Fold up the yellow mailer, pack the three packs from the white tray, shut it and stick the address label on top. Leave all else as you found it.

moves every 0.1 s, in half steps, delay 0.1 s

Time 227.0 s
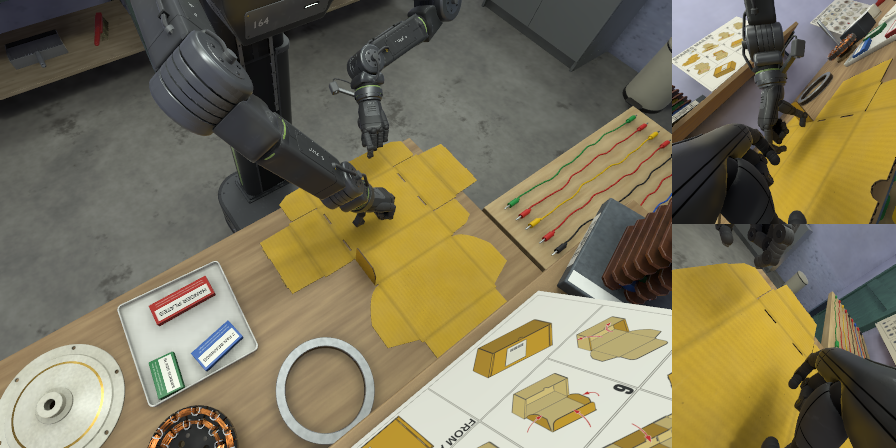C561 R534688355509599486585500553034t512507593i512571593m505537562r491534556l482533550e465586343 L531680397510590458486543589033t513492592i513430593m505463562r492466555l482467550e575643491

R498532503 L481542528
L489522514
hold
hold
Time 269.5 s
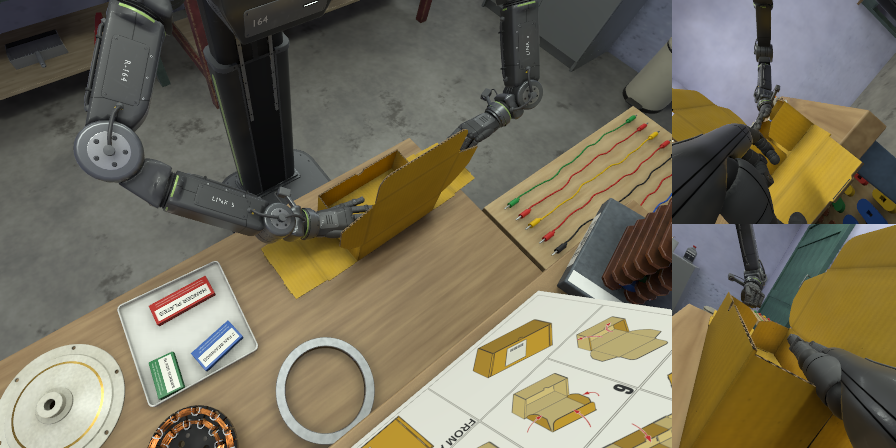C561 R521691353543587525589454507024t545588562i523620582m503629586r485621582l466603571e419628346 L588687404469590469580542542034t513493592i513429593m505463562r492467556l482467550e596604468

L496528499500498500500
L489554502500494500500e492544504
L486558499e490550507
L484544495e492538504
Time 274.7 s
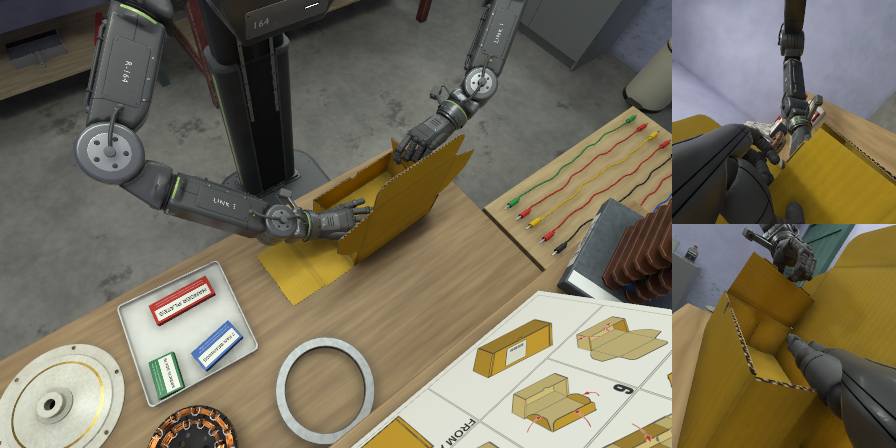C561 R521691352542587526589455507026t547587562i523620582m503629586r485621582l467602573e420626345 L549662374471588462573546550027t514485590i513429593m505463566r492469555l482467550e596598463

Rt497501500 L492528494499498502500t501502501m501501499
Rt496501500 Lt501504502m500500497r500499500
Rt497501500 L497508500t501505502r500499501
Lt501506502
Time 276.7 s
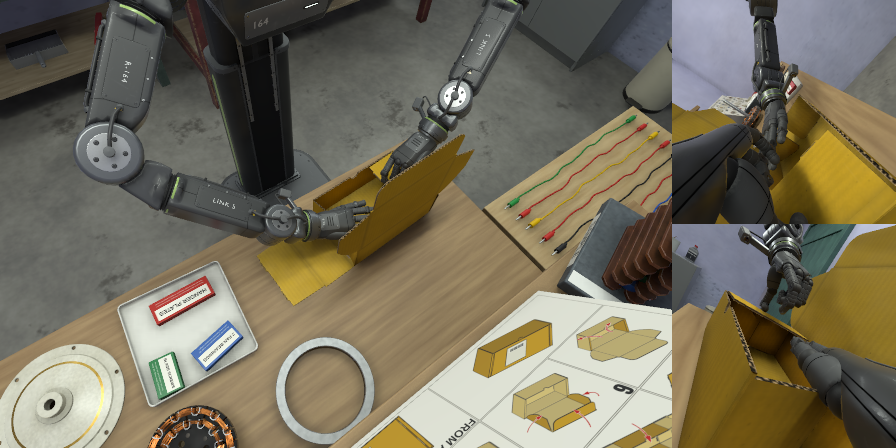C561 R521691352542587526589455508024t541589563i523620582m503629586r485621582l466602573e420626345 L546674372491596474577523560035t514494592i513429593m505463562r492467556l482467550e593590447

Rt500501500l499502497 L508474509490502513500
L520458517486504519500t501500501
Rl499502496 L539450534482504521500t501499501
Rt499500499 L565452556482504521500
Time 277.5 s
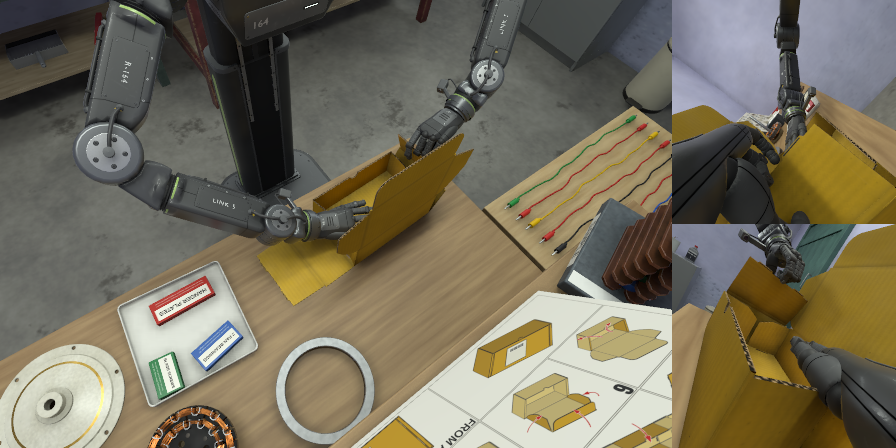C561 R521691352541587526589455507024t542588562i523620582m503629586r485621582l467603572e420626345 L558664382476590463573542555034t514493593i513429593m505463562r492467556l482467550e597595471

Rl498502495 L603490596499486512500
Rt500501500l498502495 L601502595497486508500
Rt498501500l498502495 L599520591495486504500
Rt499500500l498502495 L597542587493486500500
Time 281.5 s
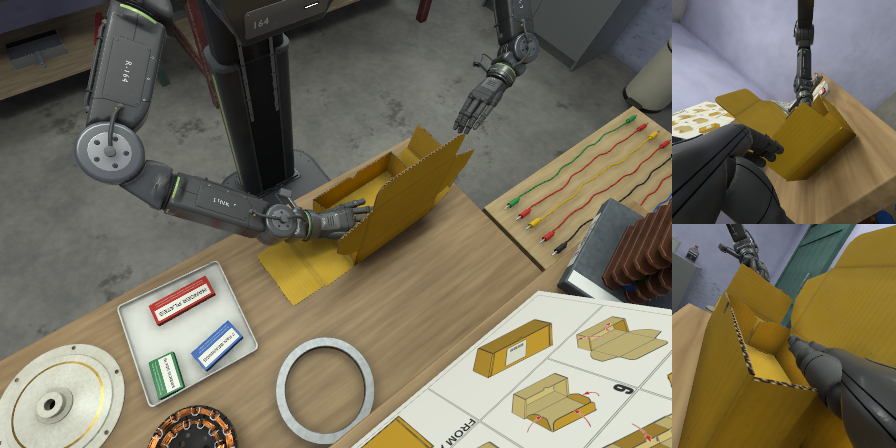C561 R521691352541587526589455508025t545588562i523620582m503629586r485621582l465600574e420626345 L589669410477586455561549562081t513510603i517411604m503410605r489410602l476412586e593599498

R492508497t499500500l499501498 L468540476498498499500i500510501m500511500r500511500l500508504
R488510493l500501498 L451552461m500512500r500512500l500509504
R484510491l500501499 L442536454m500505500r500505500l500503502
R484510491l500502498 L439504452500502500500t499500500r500504500l500501501e509502464
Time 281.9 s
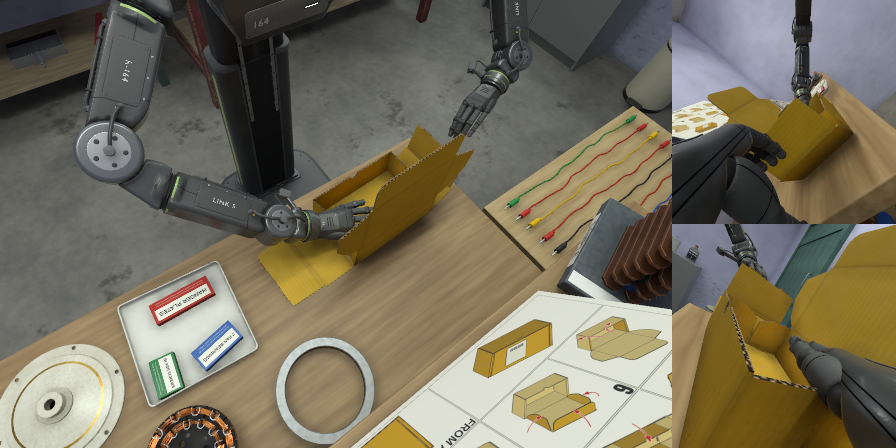C561 R521691351541587526589456508024t543588562i523620582m503629586r485621582l466601572e420626345 L586673407477586454561549562068t513500605i517420605m503420605r489419602l476419589e594601494

L439474452503506502500t500492501i500504501m500501500l501501501
Rl500501500 L441460451505510504500t500499500i500502500r500502500l501502501
L439458447509514504500t500495500i500503500l501502501
Rl500499502 L437462443511516506500t500487499i500507500m500504500
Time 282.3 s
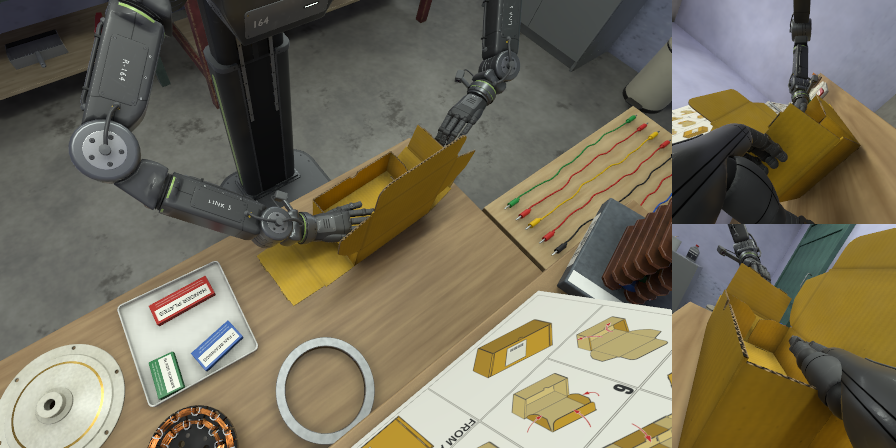C561 R519691350541588526589456508024t543588562i523620582m503629586r485621582l466604570e418626345 L576672400476586456562549561060t513495605i517423606m503422605r489423602l477421590e595600489

Rl499500500 L434470441511518506500t501477498i500512500m500507500
L433482440510518507500t500505500i500499500m500501500
L429496438511520508500m500498500
R497508500 L431508439510518507500m500495500
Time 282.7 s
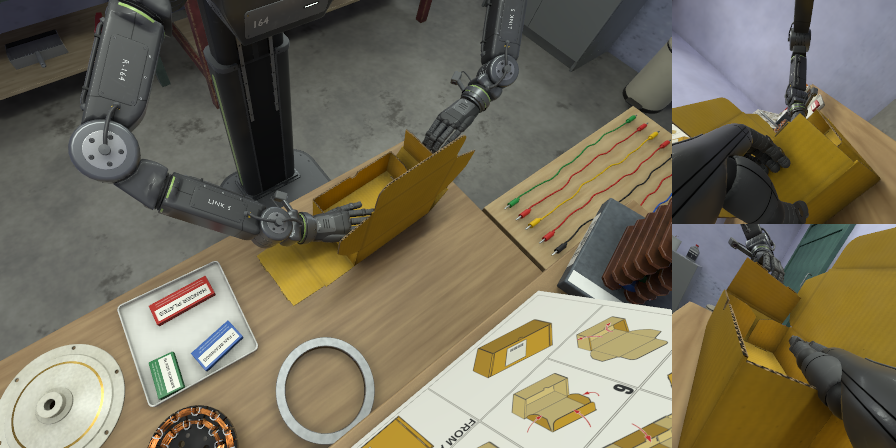C561 R519691350541588525589456508024t543588562i523620582m503629586r485621582l466604571e418626345 L566667391469588464566547558039t513481604i517432606m503427605r489423602l477422591e597598479

L433520443506512505500i500495499
R499506502l500500501 L441526451m500499500
R498504503 L453530463
Rl499500500 L466534475
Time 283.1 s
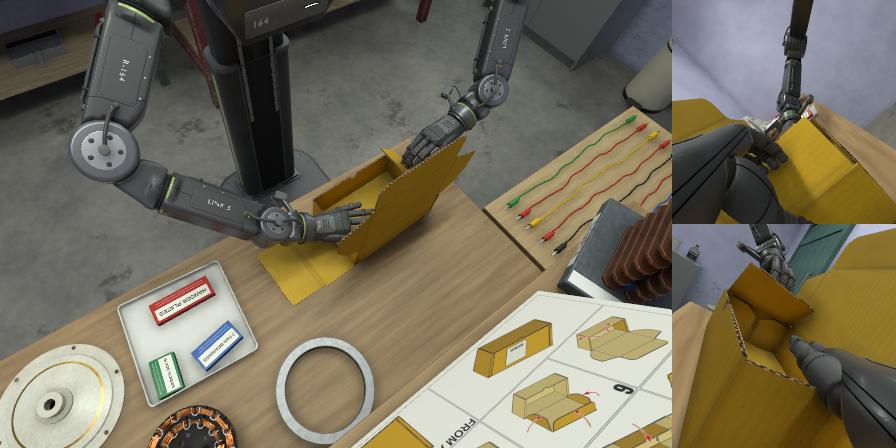C561 R519691350541588525589456508024t543588562i523620582m503629586r485621582l466604571e418626345 L555669382463588470569547555061t513497605i517423605m503423605r489423602l477422591e597600465

L478534483i500501501
Rl500499500 L483528490501500498500
Rl500500499 L488522493505500494500
Rl501500500 L491516496510500487500t500498500i500502500m500501500r500504500l500504501
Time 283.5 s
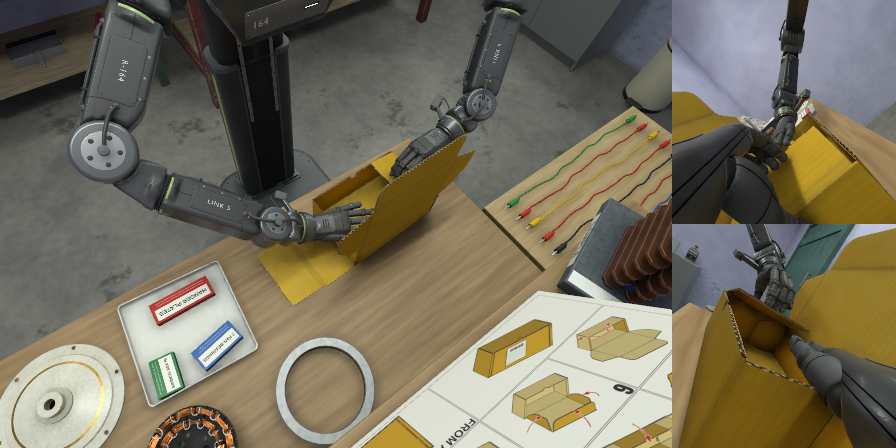C561 R519691350541587526589455508024t543588562i523620582m503629586r485621582l466603572e418626345 L551675378463588471569547555062t513498605i517423606m503423605r489423602l477422591e595604460

Rl500501498 L492514494512502484500t500492500i500504500m500502500r500506500l500506501
L492512494512502484500
Rl499501497 L492512494512502484500m500502500
L494510495511502486500
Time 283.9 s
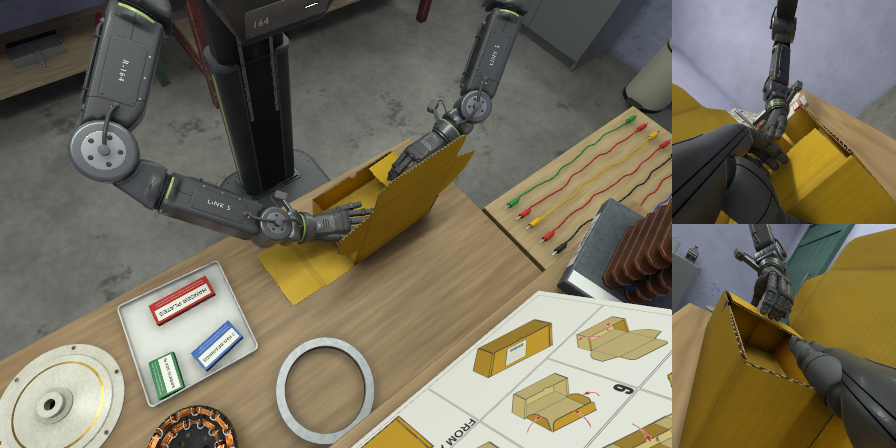C561 R519691350542587526589455507024t543588562i523620582m503629586r485621582l467602573e418626345 L550677378470592476573539557061t513499604i517426606m503424605r489428602l477427592e595601456

Rl499502497
Rl499502496
Rl499502496 Lt500495501
Rl499502495 Lt500497501i500499500m500499500
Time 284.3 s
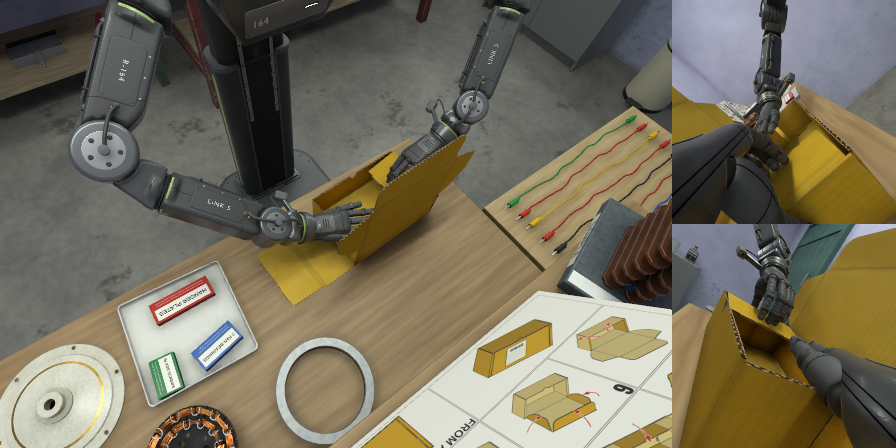C561 R519691350542587526589455507024t543588562i523620582m503629586r485621582l467602573e418626345 L550678378475595480575532558060t513498604i517427606m503425605r489429602l477428592e594597453

Rl499503494 Lt500498501
Rl499503494 L496504499t500495500
Rl499503493 L497510500502502497500t500492500i500502500m500501500
Rl499503493 L500518503505506494500
Rl499503494 L502524504507506490500r500501500
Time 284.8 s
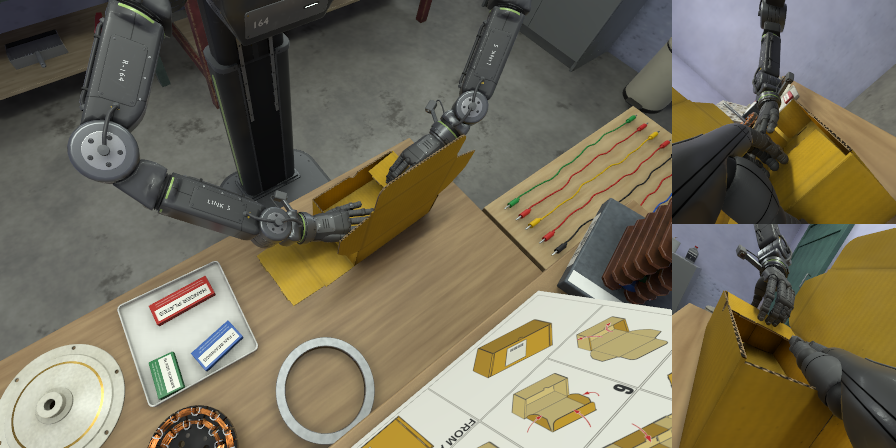C561 R519691350541587526589455507024t543588562i523620582m503629586r485621582l466605570e418626345 L550679378476595481576531558061t513499604i517426606m503425605r489429602l477428592e594597452

Rl499502494 L505528504507504490500
Rl498502494 L506528505507502490500t500492500i500505500m500503500r500503500l500502500
Rl498503493 L505526506507500490500l500503500
Rl498502493 L507524508506500492500i500506500m500504500r500503500l500503500
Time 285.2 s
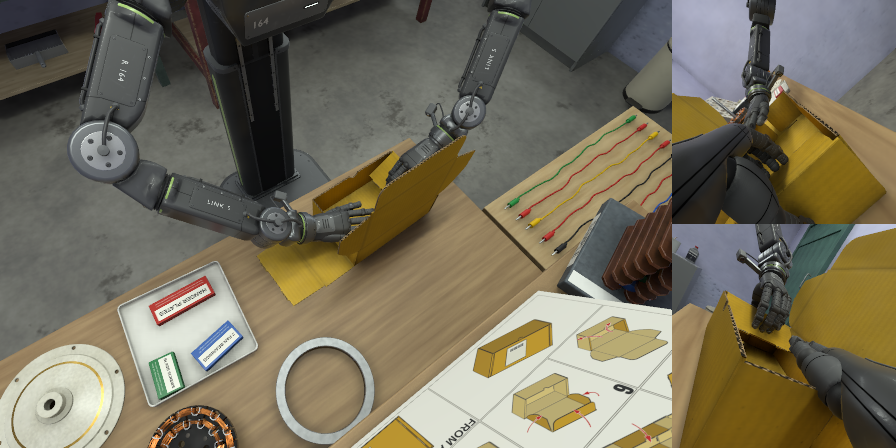C561 R519691350541587526589455508024t543588562i523620582m503629586r485621582l467607567e418626345 L551683378480597485578525557055t513494605i517427606m503426605r489430602l477428592e593597449

L507524508505500494500t500495500i500507500m500504500r500504500l500503500
Rl497501494 L507522508t500495500i500507500m500504500r500504500l500503500
Rl497499498 L507520508t500494500m500504500r500504500l500504500
Rl497500499 L507516508t500494500i501505500m500504500r500504500l500504500
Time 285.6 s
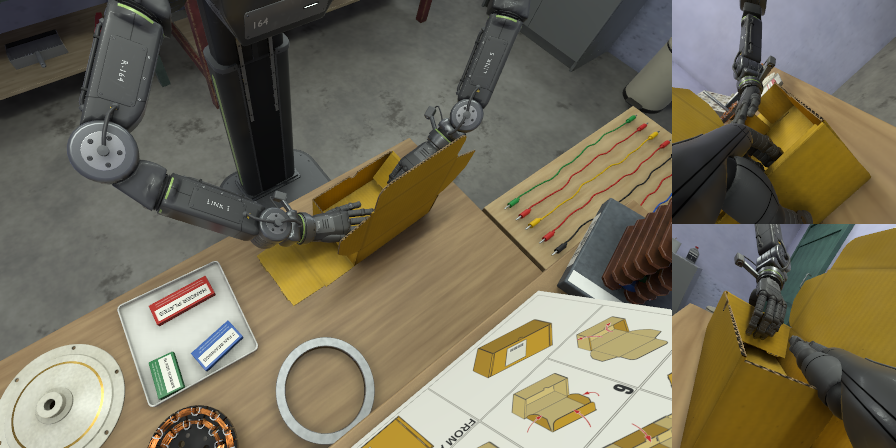C561 R519691350541587526589456508024t543588562i523620582m503629586r485621582l467607563e418626345 L552686379484598487579521557044t513488605i517432605m503431605r489434602l477432592e593597447

Rl497500501 L507512508t500494499i501505499m500504499r500505500l500504500
Rl497499502 L508506506t500494499i500506499m500505499r500501500l500504500
Rl497499503 L508504506t500493499i500507499m500505500r500501500l500504500
Rl497498503 L506502505t500493499i500507499m500504500r500502500l500504500
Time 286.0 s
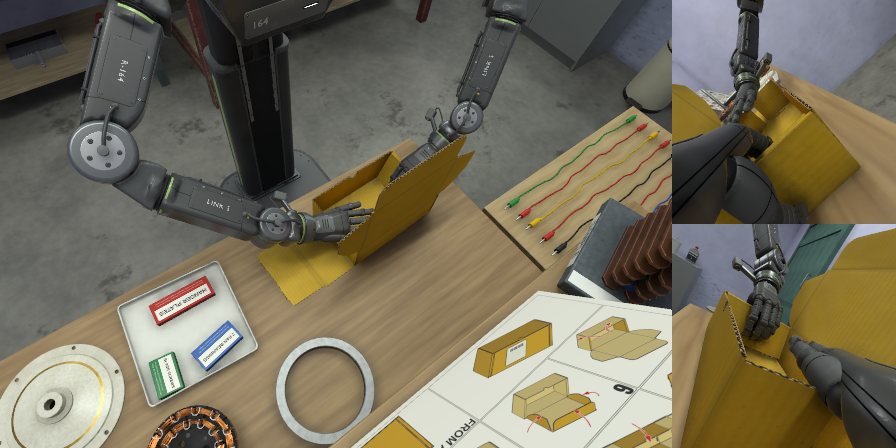C561 R519691350541587526589455508024t543588562i523620582m503629586r485621582l466607563e418626345 L553688380484598488579520557033t513482604i518436605m503436604r489438602l477437592e593599448

Rl497498504 L505500506t500493499i500508499m500505500r500502500l500503500
L504498505t501492498i500508499m500505499l500503500
Rl497498503 L504496505t501492498i500509499m500506499r500502500l500503500
Rl498498503 Lt501491498i500510499m500506499l500503500
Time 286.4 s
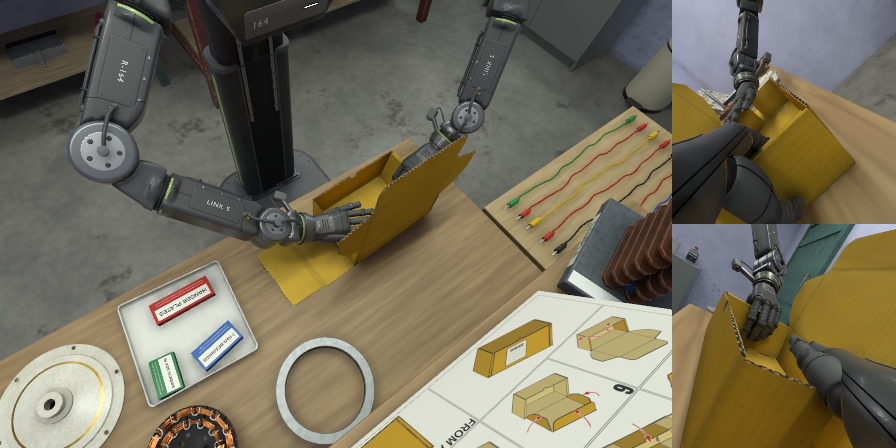C561 R519691350542587526589455508024t543588562i523620582m503629586r485621582l466606566e418626345 L554689381484598488579520557024t513476603i518439605m503439605r489439602l477441592e593599449

Rl498498503 L502496504t501490498i500510498m500506499r500502500
Lt501488497i499511498m500506499r500502499l500503500
Rl498498502 L503496502t501486496i499513497m500508498r500503499l500501500
Rl499498503 Lt501485495
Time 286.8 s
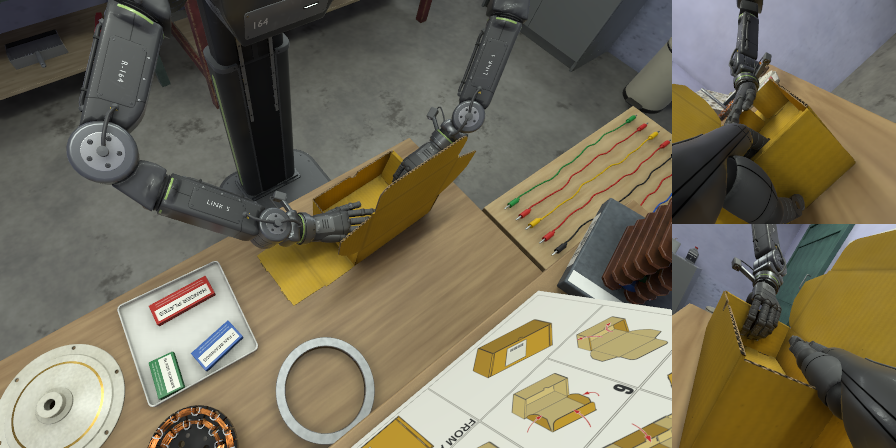C561 R519691350542587526589455508024t543588562i523620582m503629586r485621582l465605569e418626345 L554689381484598488579520557022t513475603i518441605m503441605r489441602l477443592e593598449

Lt502483494i500514496m501509497l501501500
Rl500498503 Lt502482494i500514496
Lt502481493i500515495
Rl501497503 L500498503
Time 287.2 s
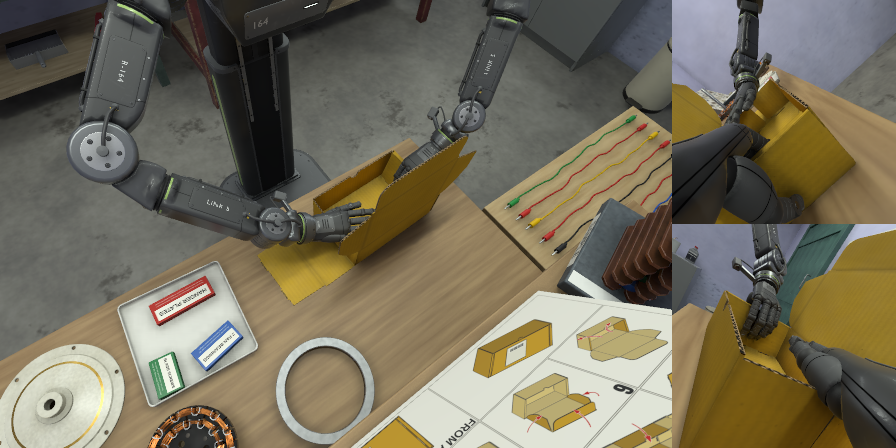C561 R519691350542587526589455508024t543588562i523620582m503629586r485621582l465603571e418626345 L554688381484598488579520557021t513475603i517442606m503442605r489442602l477444592e593598449

Rl501497503 Lt503479492i500516495m500509497l500501500
Rl501498502
Rl500500499 Lt503477491i499517495m500510497l500502500
Rl500501499 Lt503476490
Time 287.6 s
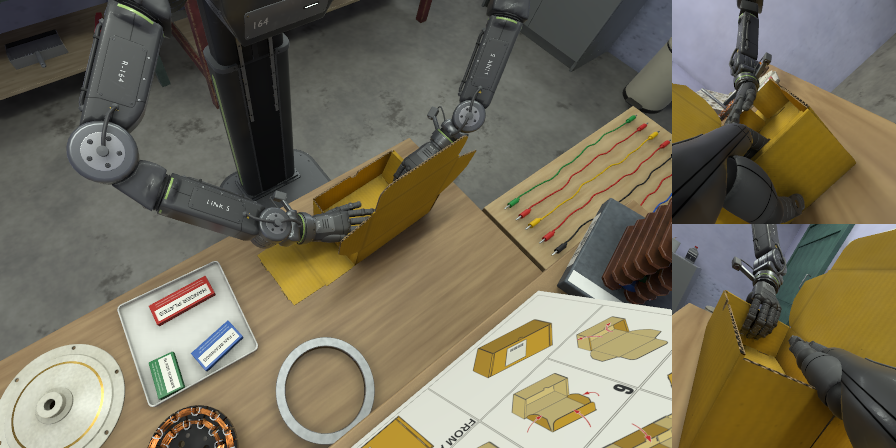C561 R519691350542587526589455507024t543588562i523620582m503629586r485621582l466600574e418626345 L554688381484598488579520557020t513475604i518442605m503442605r489442602l477444592e593598449

Rl500502498
Rl500502498 Lt503474489i500518494m500510496r500502500l500502499
Lt503473488i500519494m500511496
Rl500501499 Lt503471487i500521493m501513496r501503500
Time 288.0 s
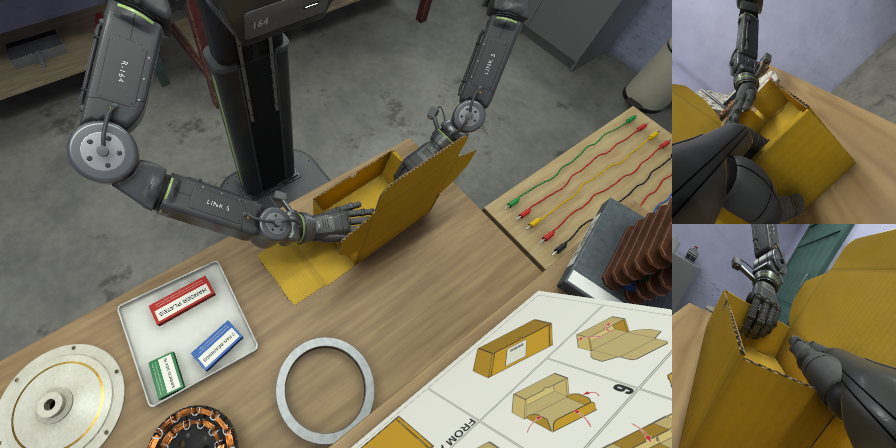C561 R519691350542587526589455507024t543588562i523620582m503629586r485621582l466602572e418626345 L554688381484598488579520557019t513474604i517442605m503442605r489442602l477444592e593598449

Rl500501499 Lt504470486
Lt504469485i499521493m501512496r500503500l500501500
Lt504468483i499521492m500511495r500504499
hold
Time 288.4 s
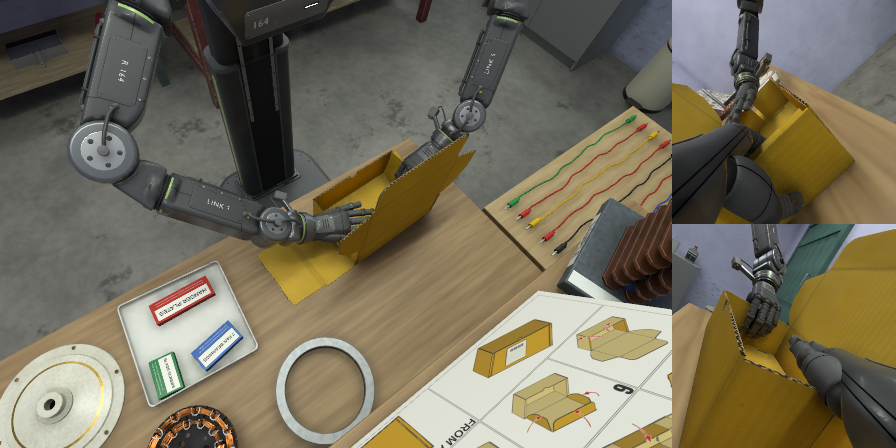C561 R519691350542587526589455507024t543588562i523620582m503629586r485621582l466604571e418626345 L555688381484598488579520557013t513472603i518447605m504447605r490445602l477446591e593598449

Lt504468483i498519492m500510496r500504499l500501500
Rl500499501 Lt503473485m500507498
Ll501502500
L497500498t503477488i499514494m500506498
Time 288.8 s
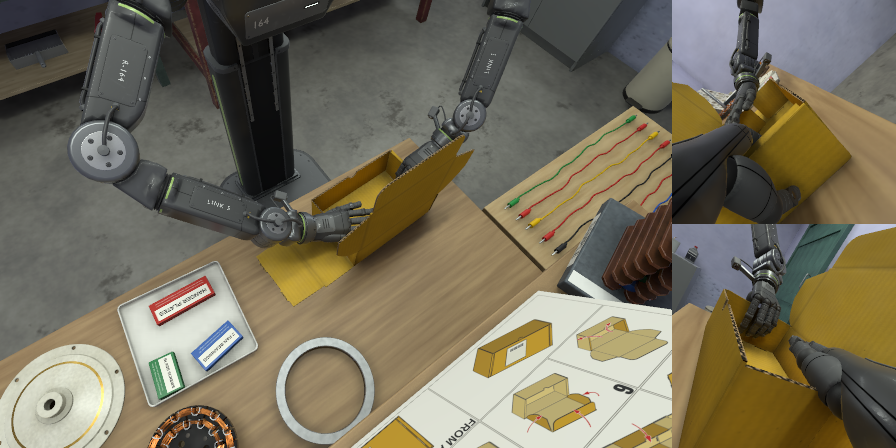C561 R519691350542587526589455507024t543588562i523620582m503629586r485621582l466604571e418626345 L555688382484598488579520558004t514467602i518451604m503451603r490449601l477446591e593598449

L497506498t503479490i500512495m500505498
L498512499t503481492i500511496
L498516499t503482492m501504498
L498518499t502483493i499510496m501504499l499500500
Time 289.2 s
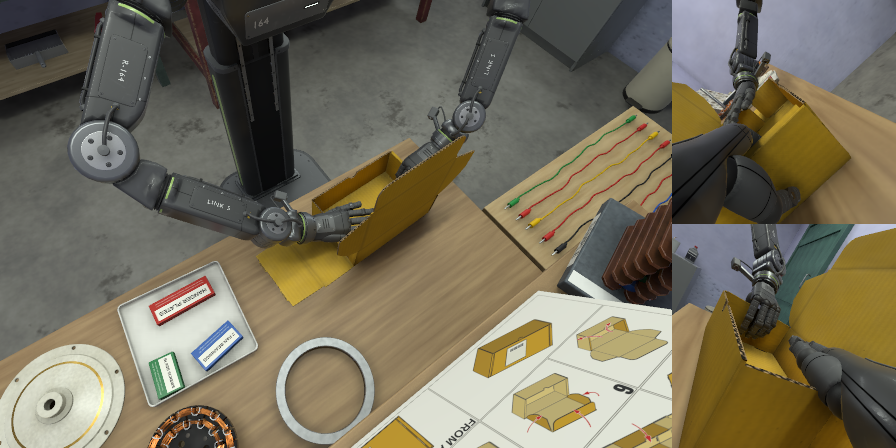C561 R519691350542587526589455507024t543588562i523620582m503629586r485621582l467603571e418626345 L555689382484598488579520557004t513468602i518451604m503451604r490450601l478448591e593599449

L497522498t502484493m501503499
L497524498t502485494i499510496r500500501
R500506500 L497524498i499509497
L496526499
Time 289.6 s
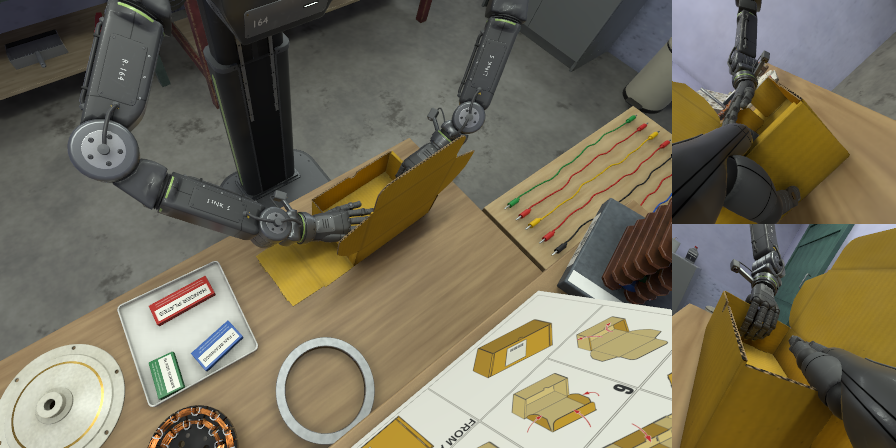C561 R519691350541587526589455507024t543588562i523620582m503629586r485621582l467603571e418626345 L555690382484598487579520557004t513467602i518451604m504451604r490450601l476447591e593600449

Lr500501500
L496524499r500502500
Rl500500501
hold
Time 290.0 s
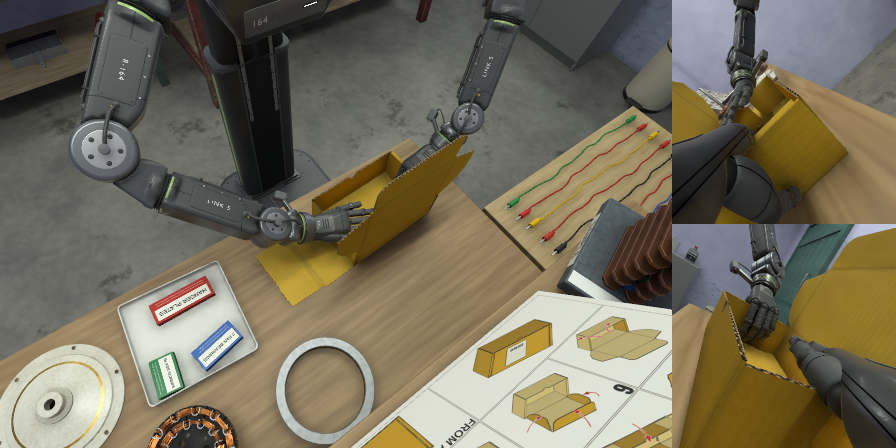C561 R519691350542587526589455507024t543588562i523620582m503629586r485621582l467603571e418626345 L555691381485598487580520557004t514468602i517451604m504451604r490450602l476447591e593600449

hold
L497524500r500502499
L497526500t501489497i500506498m500502500
L497526500t500492498i500505498m500501500r500501500l501500500
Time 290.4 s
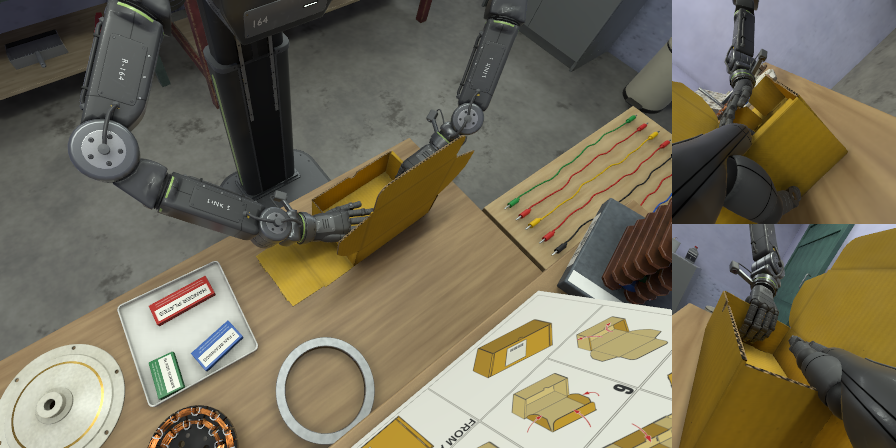C561 R519691350542587526589455507024t543588562i523620582m503629586r485621582l467603572e418626345 L555691381485598487580520557004t514468602i517452604m504451604r490451602l476447591e593600448

L497528500t500494499i500504499
Lt500494498i500502499
Rl500500499 L499526502t500495498m499500500
L499526502t500495499
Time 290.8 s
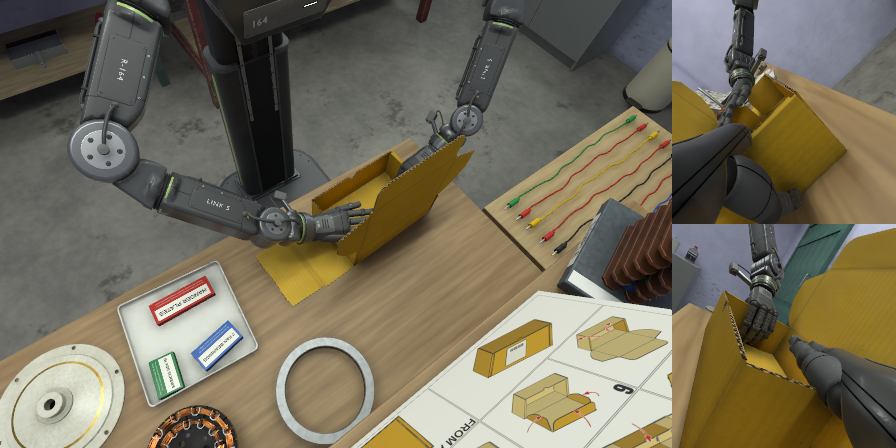C561 R519691350542587526589455507024t543588562i523620582m503629586r485621582l467603572e418626345 L555692381485598487580520557006t514470603i517452604m504452604r490452602l477447591e593601448

L499528502i500501500m500499500
Lt500496499
Rl499501498 L499528502
Rl499501497 Lt500496499
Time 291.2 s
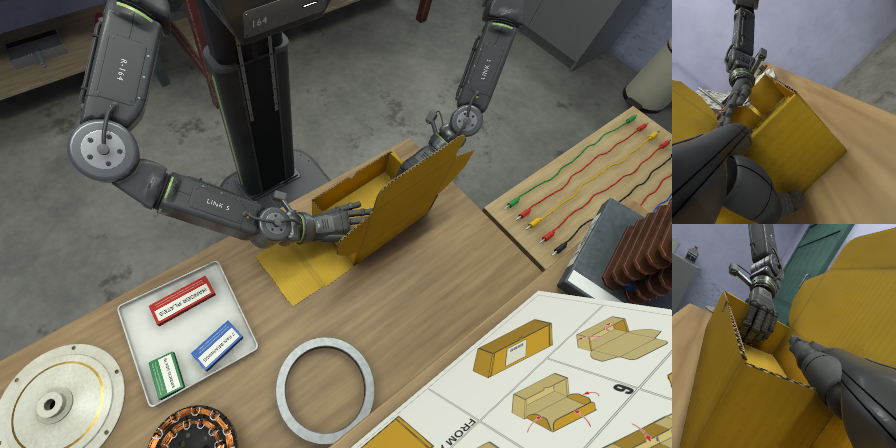C561 R519691350542587526589455507024t543588562i523620582m503629586r485621582l467602573e418626345 L555692381485598487580520557007t513471603i517452604m504451604r490452602l477447591e593602448

Rl499501497
Rl499502496
Rl499502496
Rl499502495
Rl499503495 Lt500494499
Rl500503494 L500524503t501489497i500504499m500501500r500501500
Rl500503494 L500522503t501487496m500502500
Rl500503494 L500520503t501487495i500505498m500503499
Rl499503493 Lt501487495i500505498r500501500
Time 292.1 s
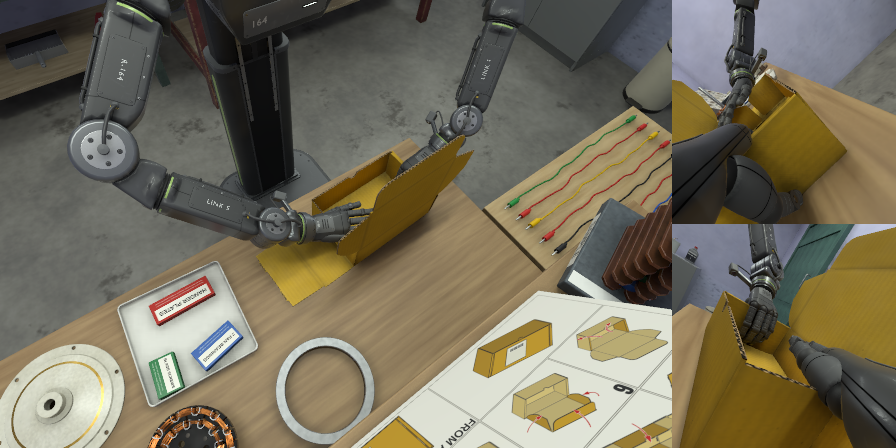C561 R519691350542587526589455507024t543588562i523620582m503629586r485621582l466605570e418626345 L555692381485598487580520557006t513471604i517453604m504451604r490452602l477447591e593602448

Rl499503493
Rl498502494 Lr500502499
Rl498502493 L499520502
Rl497502493
hold
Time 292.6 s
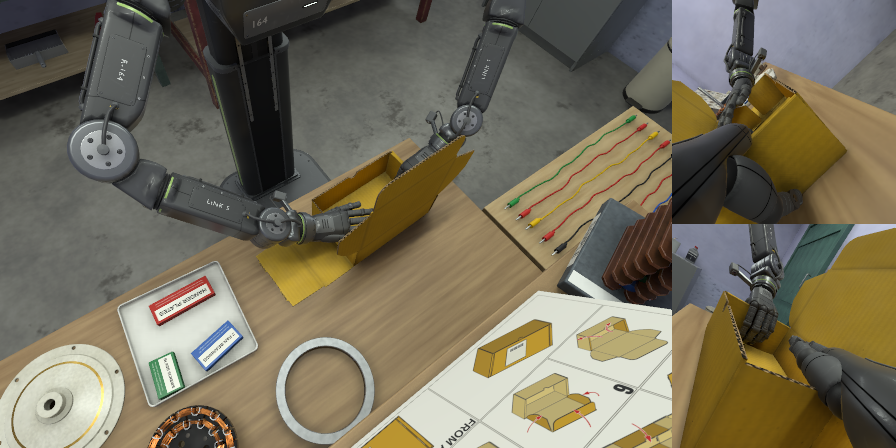C561 R519691350541587526589455507024t543588562i523620582m503629586r485621582l467607566e418626345 L555692381485598487580520557005t514470603i517453604m504452604r489453602l477447591e593601448

Rl498500498
Rl498500500 L499518502
Rl498499502
R502494501
R502470501l498499503
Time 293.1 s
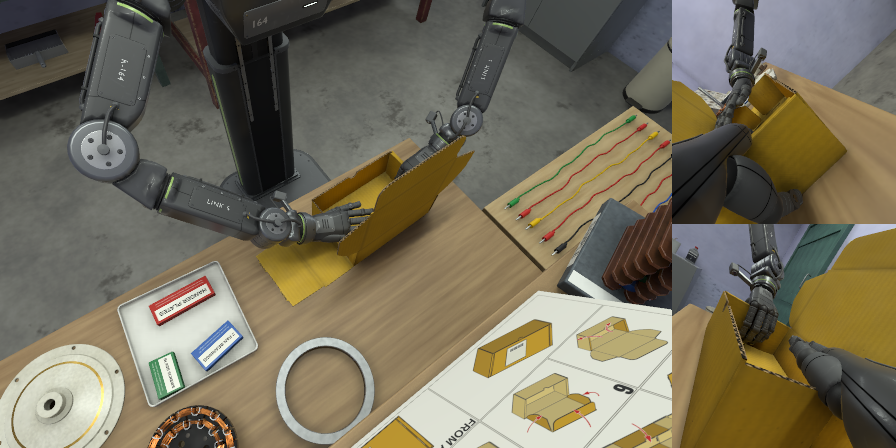C561 R519691350541587526589455507024t543588562i523620582m503629586r485621582l466607564e418626345 L555692381485598487580520557006t514471603i517453604m504452604r489453602l477447591e593601448

R492448491498498499500l498498503
R467434473488490499500t502500500l499499503
R441432456480480500500t503500500l500499503
R420434440473472500500l502497504
